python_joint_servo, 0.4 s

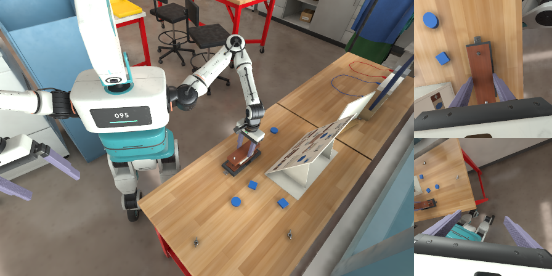R joints 141 38 -112 88 -40 94 -143, 419 -154 394, -3 26 -97, 19 -95 -26, 128. L joints 57 137 -85 131 97 -61 -62, 129 516 81, -1 0 -100, -83 -56 1, 57. Torso joints 384. Base. Camera 777 199 948, -65 12 -75, 14 99 4
right.servo_j([2.459, 0.667, -1.954, 1.528, -0.701, 1.638, -2.501])
right.gripper.move(0.128)
left.servo_j([0.995, 2.389, -1.491, 2.291, 1.684, -1.066, -1.084])
left.gripper.move(0.057)
torso.move(0.384)
base.move(0.000, 0.000, 0.000)

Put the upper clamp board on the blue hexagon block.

left.servo_j([0.994, 2.388, -1.492, 2.290, 1.684, -1.065, -1.083])
left.gripper.move(0.072)
